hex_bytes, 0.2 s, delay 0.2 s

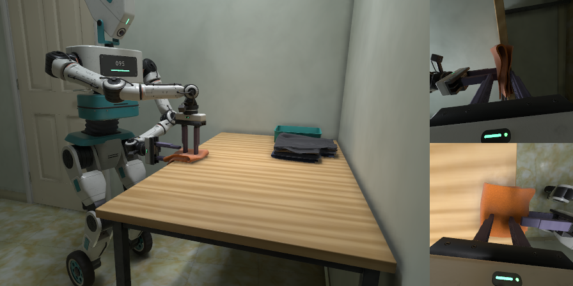R -101 313 1217, 0 100 0, -88 1 47, 44. L -161 332 1236, 91 1 -42, -1 100 0, 49. Base. Camera 1120, 0 22 98, 100 -2 0

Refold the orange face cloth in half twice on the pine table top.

800800800800800800A8C8027C17F47998057FCB0F800800800
